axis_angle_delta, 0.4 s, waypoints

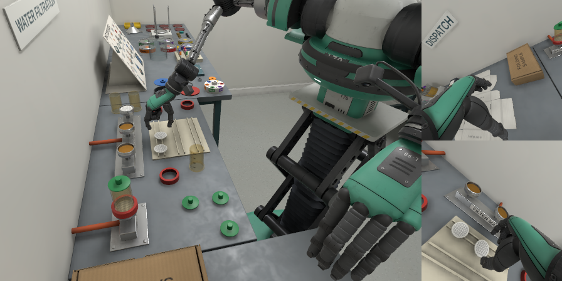R 403 -406 62, 2 0 -100, 95 -30 2, 36, tips 15 12 125, 14 82 125, 6 43 74, -10 40 66, -21 39 60. L 439 270 287, 1 0 -100, -100 0 -1, 96, tips 15 12 123, 21 -106 124, 4 -106 125, -13 -107 122, -28 -104 102. Camera 714 330 585, -48 -64 -60, -82 57 3

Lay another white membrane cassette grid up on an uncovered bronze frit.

right position: -0.1 -0.2 -4.1; rotation: -0.71 0.70 0.03 0.5; gripper: 3.6; thumb: 0.0 0.0 0.0; index: 0.0 0.0 0.0; middle: 0.0 0.0 0.0; ring: 0.0 0.0 0.0; little: 0.0 0.0 0.0
left position: 0.0 0.0 0.0
